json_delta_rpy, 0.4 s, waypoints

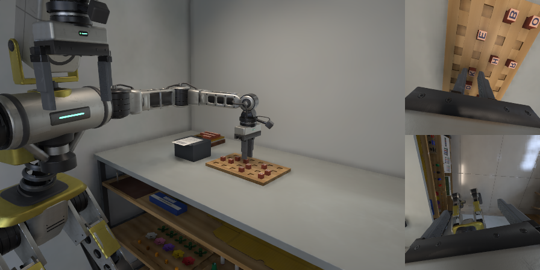R 313 -135 336, 0 0 -100, 0 -100 0, 110. L 419 528 46, 0 0 -100, -32 -95 0, 25. Base. Camera 724 -477 396, -43 87 -25, 89 45 0

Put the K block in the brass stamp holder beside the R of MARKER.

{"right": {"position": {"x": 0.1, "y": -0.1, "z": 0.1}}, "left": {"position": {"x": -0.4, "y": 0.0, "z": -15.2}}}
